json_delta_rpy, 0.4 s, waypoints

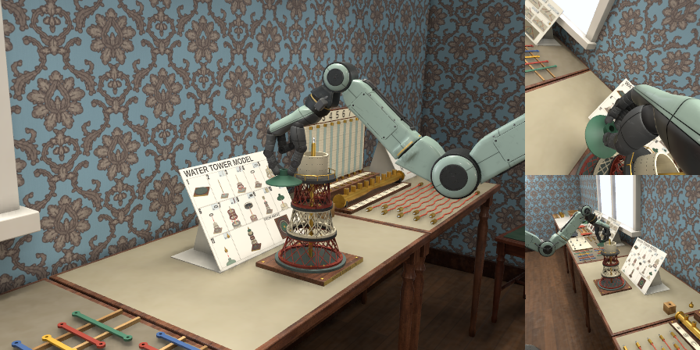R 795 125 1061, 2 1 -100, 98 19 2, 15, tips 20 39 148, 31 74 150, 7 73 149, -13 52 68. Base. Camera 57 1257 1348, 57 -79 -22, -81 -58 1

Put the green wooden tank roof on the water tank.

{"arm": {"position": {"x": -5.7, "y": -94.8, "z": 111.3}, "rotation": {"roll": 0.1, "pitch": -0.3, "yaw": -0.9}, "grip": 0.01, "thumb": {"thumb_x": 0.9, "thumb_y": 12.3, "thumb_z": -3.7}, "index": {"index_x": -1.4, "index_y": -7.2, "index_z": -2.1}, "middle": {"middle_x": 0.0, "middle_y": -5.9, "middle_z": -2.2}, "ring": {"ring_x": 0.0, "ring_y": 0.1, "ring_z": 0.0}}, "base": {"forward": -0.2, "left": 0.0, "turn_left": 0.0}}
